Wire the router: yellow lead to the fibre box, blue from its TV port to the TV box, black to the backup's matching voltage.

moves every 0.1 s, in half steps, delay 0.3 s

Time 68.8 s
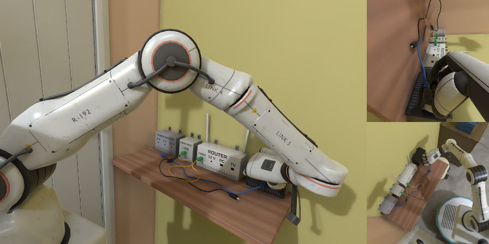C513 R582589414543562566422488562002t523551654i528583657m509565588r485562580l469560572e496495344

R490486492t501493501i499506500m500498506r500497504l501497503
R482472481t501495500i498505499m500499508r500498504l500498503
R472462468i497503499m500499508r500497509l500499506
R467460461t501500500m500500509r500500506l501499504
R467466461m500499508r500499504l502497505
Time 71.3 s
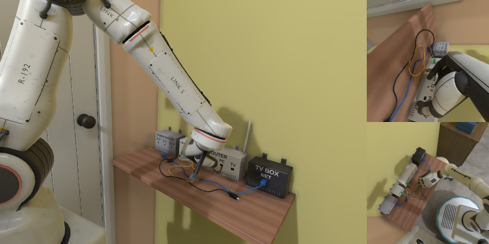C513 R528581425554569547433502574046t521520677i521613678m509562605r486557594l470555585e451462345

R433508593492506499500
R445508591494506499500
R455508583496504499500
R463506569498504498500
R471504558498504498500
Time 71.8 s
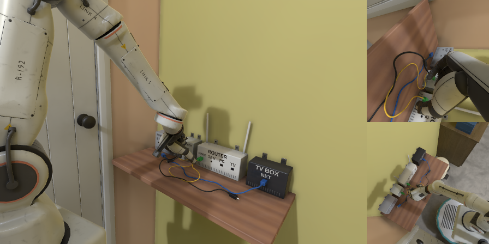C513 R508583447560572535440512579047t521520677i521613678m509562605r486557594l470555585e438459348

R477502543i500501500
R485500533500500500500
R493500517i500502500
hold
hold
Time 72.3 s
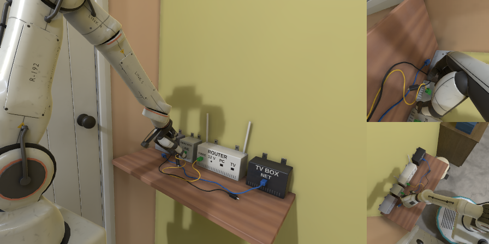C513 R499585462562573529443516581046t521520677i521612678m509562605r486557594l470555585e438461355

Ri500502500
hold
hold
hold
R502498498
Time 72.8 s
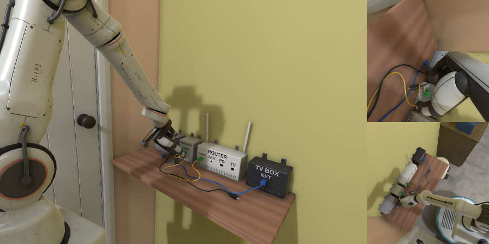C513 R498585464562573529443516581047t521520677i521613678m509562605r486557594l470555585e438461357

hold
hold
hold
Ri500500499
hold
hold
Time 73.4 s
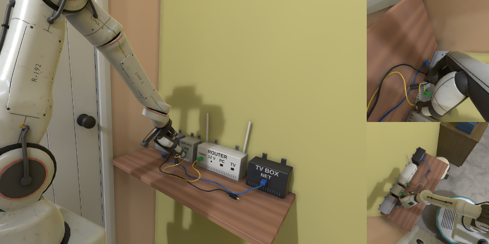C513 R499585464562573530443516581047t521520677i521614678m509562605r486557594l470555585e438461357

R502514500493500497500i500500501
R504530501489500494500
R502538502
R498532498498500498500
R485516494
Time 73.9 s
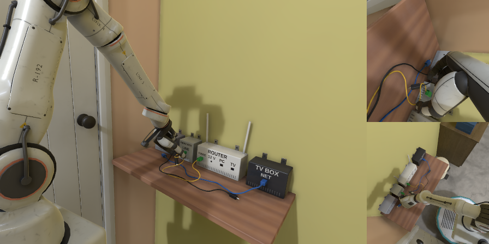C513 R499587464563573527443519580047t521520677i521613678m509562605r486557594l470555585e438462358

R470502493
R460500491
R456500491
R454500492
R456500491
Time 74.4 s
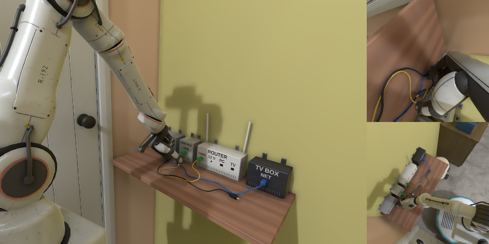C513 R496593464564572526444522580047t521520677i521613678m509562605r486557594l470555585e439463361

R460500491
R466500494
R479500497
R493498497
R500490498i500502499
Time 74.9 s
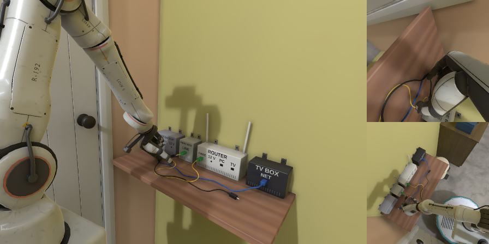C513 R484593461564572526444522580046t521520677i521612678m509562605r486557594l470555585e434461358

R502478500
R504472499i500501500
R506474499i500499501
R504482499
Ri500499500
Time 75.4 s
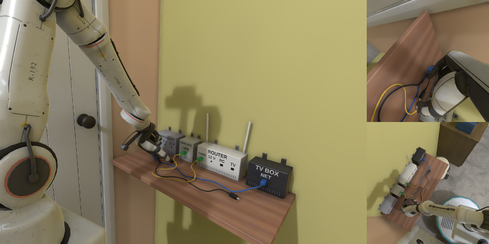C513 R482590461564572526444522580047t521520677i521614677m509562605r486557594l470555585e433460355

hold
hold
hold
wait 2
R498494500503506504500t500503496i500494490
R497490505503512508500t501508488i502489480
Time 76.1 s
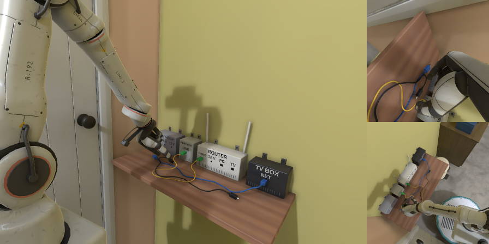C513 R483587461564572526444522580047t521520677i521613678m509562605r486557594l470555585e432460353

R497490505506518513500t502511479i502490481
R497494505509522517500t501505486i502491489
R499496504509524519500t500502492i501490497
R501494504510526521500t501506496i501494499
R501494504510528521500t501511497i500496500
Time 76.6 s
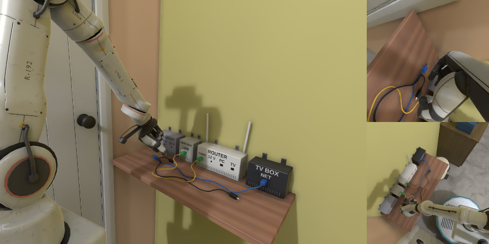C513 R482586462561576522451515586029t523531660i523600658m509562605r486557594l470555585e431459353

R499494504510526521500t500505498i501496498m500500499r500500499l500501499
R499494504510526521500t500497500i500499500m500500501r500500501l500501500
R501494504510528521500t500499500
R501496504510528521500t501502500i500501501r500500501l500500501
R499496506511526518500t501511497i501491497m500500497r500500497l500500498
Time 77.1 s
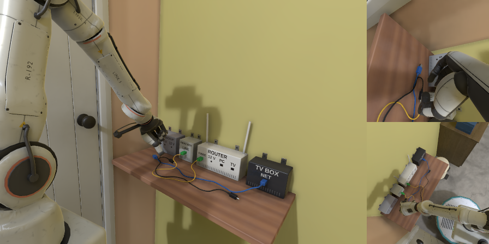C513 R481585463549586515473499596017t524538655i525591656m509562604r486557593l470556584e432460353

R501496506511526518500t501504500i500499500m499500500r500500499l500499500
R501498506509528519500t500505499i500496499m500500499r500500499l501500499
R501502506510528521500t500498501i499505501m500500502r500500501l501500501
R501502506510526521500r500500501
R503502506510528521500
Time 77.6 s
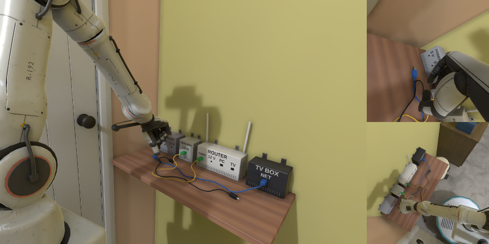C513 R480585465534593512500487599011t525543654i525588655m509562604r486557593l469555584e432460354

R501502504509528519500i500501501
R500504502507528519500
R502504502508528521500
R503504504508528521500
R502506502508528521500
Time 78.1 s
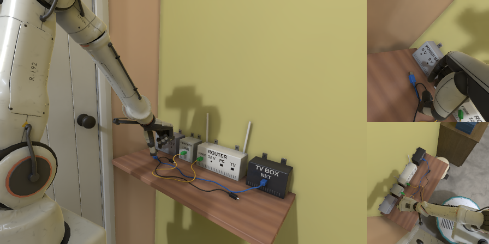C513 R479587467519597514529481594015t525541654i525592656m509562606r486557594l470556584e432460356

R502506502508528521500
R503506504508528521500
R501506504508528521500
R500506502507528519500
R500506502507526519500
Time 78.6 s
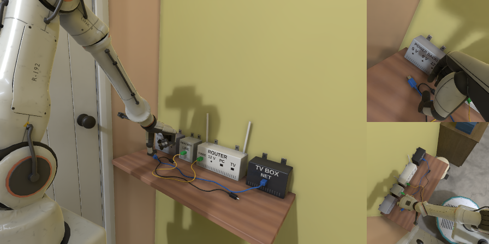C513 R478588469502598518556484581015t525541654i525592657m509562606r486557594l470556584e433461358

R501508504507526519500
R500508502507526517500
R500506502507522515500
R500506500504518513500
R500506500504514511500
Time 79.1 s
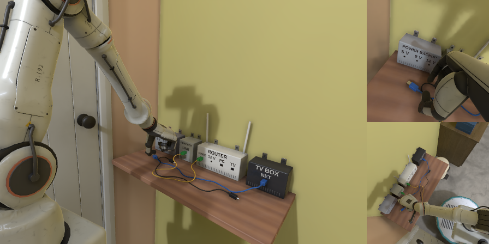C513 R478590471488596526577492563015t525541654i525592657m509562606r486557594l470556584e434462360

R500502500504510510500
R500500500503508506500
R500500500
R500500498500502500500
hold
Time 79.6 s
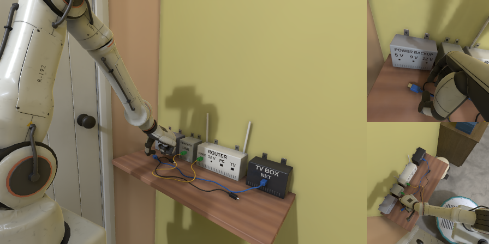C513 R477592472481593533586499551015t525541654i525592657m509562606r486557594l470556584e435462362

hold
hold
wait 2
R492508510t500502500i500498499
R481518521500502500500t500505499i500495498m500500497r500500498l500500498
R480524524t500502500i500498499m499500500r499500500l500499500
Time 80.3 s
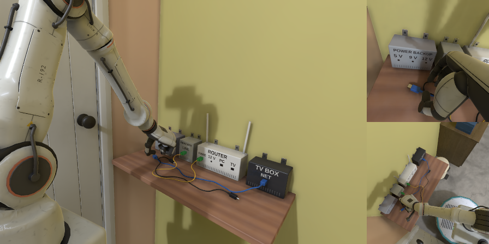C513 R477592472482593533587500550015t525541654i525592657m509562606r486557594l470556584e435462362

R483522519502502502500t500504499i500496499m500500498r500500498l500500498
R490524512t500498501i500501501m500500502r500500501l500500501
R495522505
R498518500
R500510498
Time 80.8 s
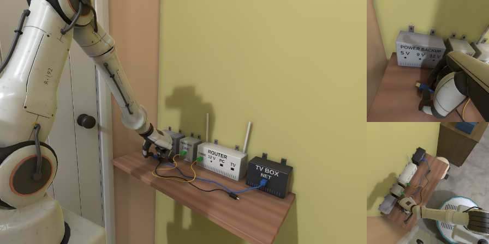C513 R473597477481592534587500548008t525545654i525588655m509562604r486557592l470555583e435465368

R500506498
hold
Rt499500501i499501501
hold
Rt499503501i499498501
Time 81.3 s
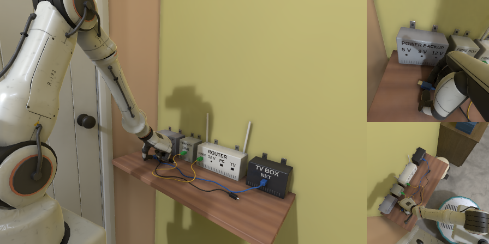C513 R473601478481592534588500548012t525543654i525590656m509562605r486557593l470555584e436466372

R500504498t499505501i500496501
R500502498t500504500
Rt500503500i501495500
Rt500502500i501495500
Rt500502500i501495500
Rt500498500i499500500
Rt500507497i501493496m500500498r500500498l501500498
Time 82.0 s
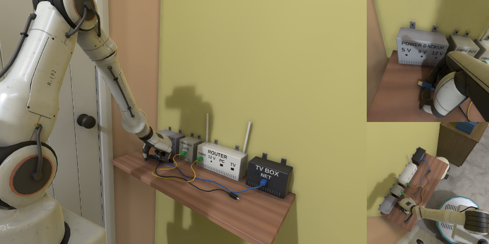C513 R473601478481592534588500548005t525548654i525585656m509562605r486557593l470555584e436466372

Rt502515493i503485492m500499495r500500496l501501496
Rt502522489i504480488r500500496
Rt502520490m500500495r500500496l501501496
Rt502522490i502479488m500500495r500500496l501501497
Rt502519492i500481490r500501496l501501497
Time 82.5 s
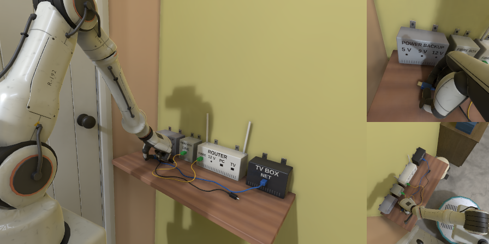C513 R473601478481592534588500548001t525549653i527582656m509561602r486557591l470556581e436466372

Rt502521490i500479488m500500496r500501496l500501497
Rt503521490m500500496r500501496l500501497
Rm500500496r500501496l500501497
R494494489m500501496r500501497l500501497
R485482474500502500500
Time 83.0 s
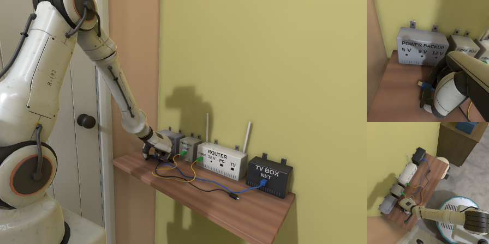C513 R473601478481592534587500548001t524550654i526582656m509561596r486558585l470558577e436466372

R472474458500510500500t503520490i502480488m500502498r499502498l500501498
R463478441500520500500t503516493i501484491m500502498r499502498
R458488422500530500500t503518491i501482489
R456494410498534500500t504520490i503480488r500502499
R469492414498534500500t504522489i505479487
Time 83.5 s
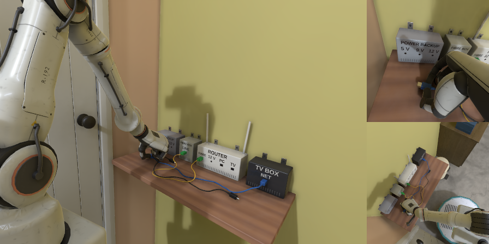C513 R469597471483592535590500543001t524550654i528582657m509563590r486560580l469560572e433464366

R491490426498534500500
R514486439496534501500
R532484448496536501500
R541482454498536502500
R547480457498536500500
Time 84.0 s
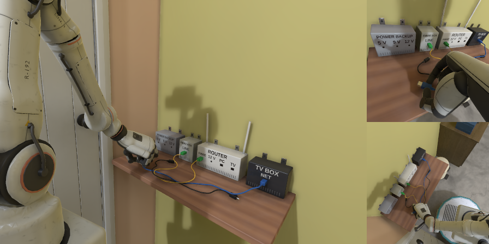C513 R462594450495592540599500513002t525550654i526582656m509564589r486561579l469560572e426459351

R557478456498534500500
R567480452498530500500
R578480448498526500500
R586480447498524498500
R590482446498522498500
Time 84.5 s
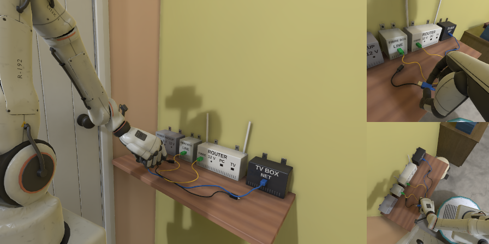C513 R476589438507592539598501481002t525550654i526582656m509564589r486561579l469560572e425458345

R592482448498522498500
R595484449500524498500
R595488451500524498500
R596496459498522498500
R599502473498522498500
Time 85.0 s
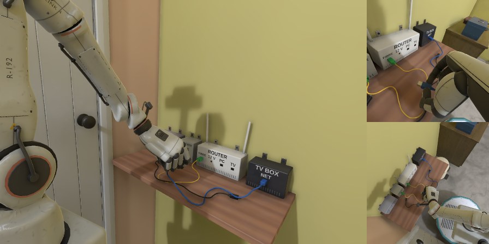C513 R500584424514592536592502461002t525550654i526582656m509564589r486561579l469560572e426458340

R595510484499520496500
R587514489499518496500
R574514493499516496500
R562512495500514498500
R548508498500510498500
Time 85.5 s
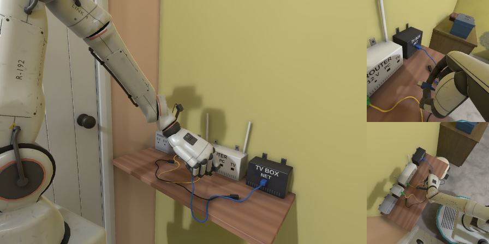C513 R526585416520592533583502445002t525550654i526582656m509564589r486561579l469560572e433459348

R536506498500508498500
R520504499
R508500499t502520490i504480488
Rt502516493i503484491m500501499r499501499l500500499
R500498498t501511495i502488494m500501498r499501498l500501498
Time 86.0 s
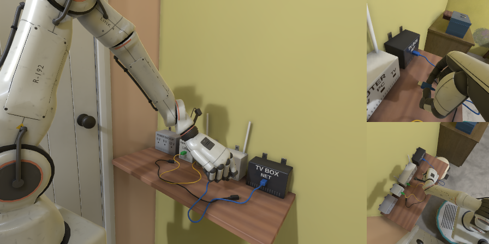C513 R539588415523592530578501437002t525550654i526582656m509564589r486561579l469560572e443462356

R500500498500500498500t501509497i500490495l500500499
Rm500499500r500500499
Rt502509496m500499501r500500501l501499501
hold
hold
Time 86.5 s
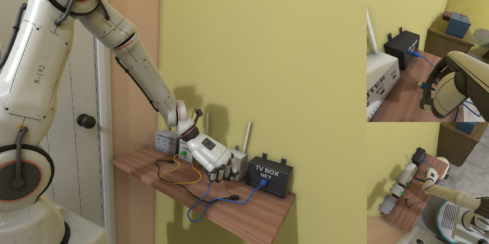C513 R541588415524592530577500437003t525549654i526582656m509565587r485562578l468560570e444463357

hold
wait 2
R511502514
R524508530500498500500
R529512540498498500500
R529510538498498498500t501512495i503488494m500500501l501500501
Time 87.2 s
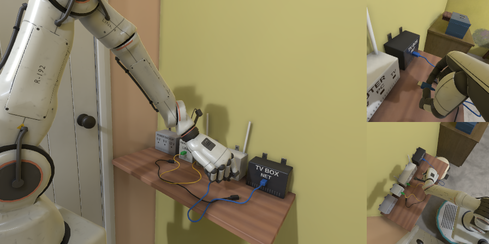C513 R541588415524592530577500437003t526549654i526582656m509564588r486562579l468559571e444463357

R526506532i502489494
R521502525i502488494
R515498518t501514493i502486492
R511498514t501510496i502490495m500500499
R510496512t501509496
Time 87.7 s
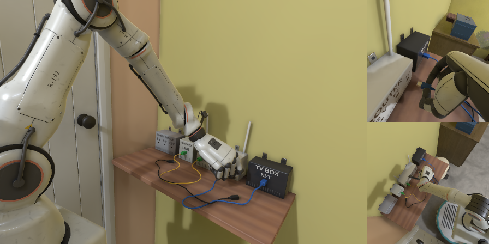C513 R548591424524593529578499438003t526549654i526582656m509564589r486562579l469560572e451467365

R510498512
R508498511m500500501
R508498509
R507496507
R508498509t501511495i502489494
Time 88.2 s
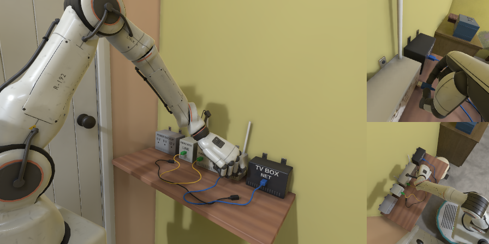C513 R552591429524593529578499438003t525549654i526582656m509564588r486562579l469560572e453469368

Rt503513495i503487493r500499500
Rt504515494i503484491
Rt504517493i503482490
Rt505519491i504480488
Rt506521490i505478487
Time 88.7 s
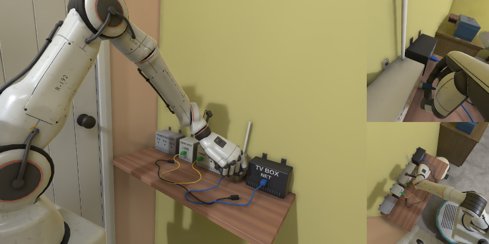C513 R553591430524593529578499438002t523550653i526583657m509564589r486562579l469560572e454470369

hold
R504498510
R506498513
R507498517
R510498521t505521490
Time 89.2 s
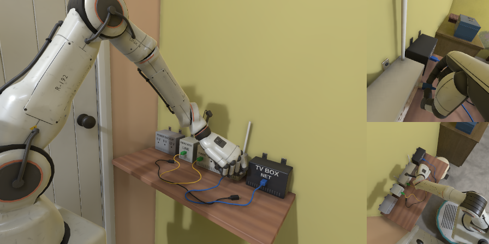C513 R553591430524592529578499438002t523550654i525583657m509564589r486561580l469559572e454470369

R512498524
R513496526
R510498523
hold
hold
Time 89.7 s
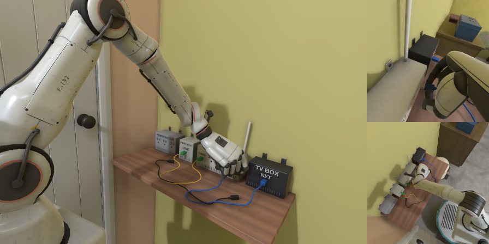C513 R555591432524592529578499438002t519551653i525583657m509564589r486561580l469559572e455471370

hold
hold
R508496521
R510496525
R510498525
hold
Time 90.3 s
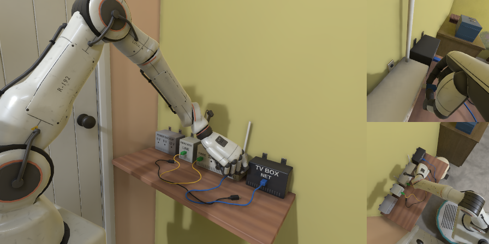C513 R555591433524592529578499438001t517551653i525583657m509564589r486561580l469559572e456471371

hold
hold
R497498509t505510496i502488494
R492498503t499500500i500499500
R494500503t499499500i500501500
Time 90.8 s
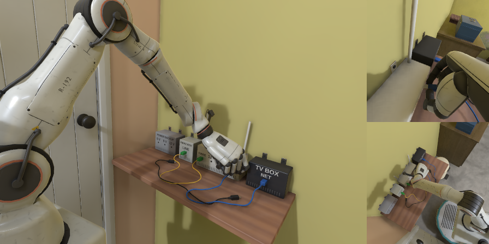C513 R556591434524592529578499438001t517551653i525583657m509564589r486561580l469559572e456472372

Rt500498500i500502500
Rt501498500i500502500
R500498498t501498500i500502500
R494500491
R491500483t500499500
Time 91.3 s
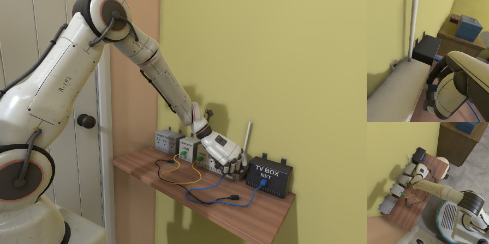C513 R555591434524592530579499438003t516550653i525584657m509564589r486561580l469559572e455471371

R488500480m500500501r500500501l500500501
R486500478
R486500480
R489502484
R494500491
